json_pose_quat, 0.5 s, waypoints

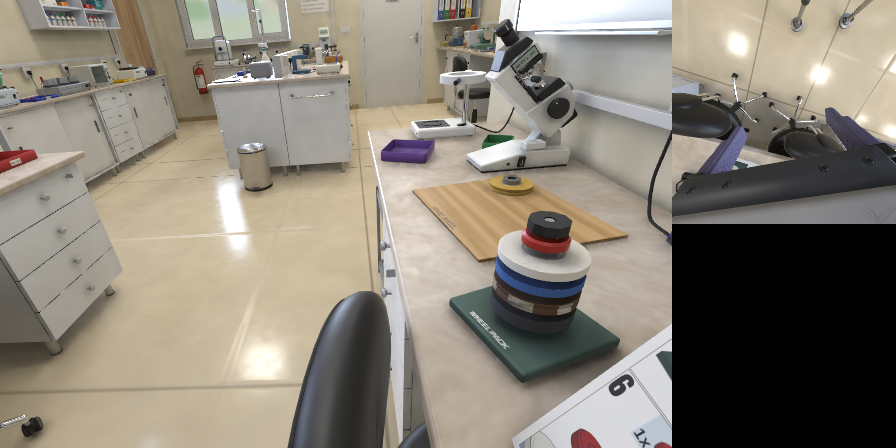R 454 -357 1009, 0 0 -100, 0 100 0, 110. Base. Camera 674 -448 1140, 41 78 -47, 86 -50 -8
{"arm": {"position": [0.454, -0.357, 1.009], "rotation": [0.001, 0.000, 1.000, 0.001], "gripper": 0.110}, "base": [0.000, 0.000, 0.000]}

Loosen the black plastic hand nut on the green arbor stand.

{"arm": {"position": [0.456, -0.356, 1.009], "rotation": [0.000, 0.000, 1.000, 0.000]}, "base": [0.055, 0.035, -0.016]}
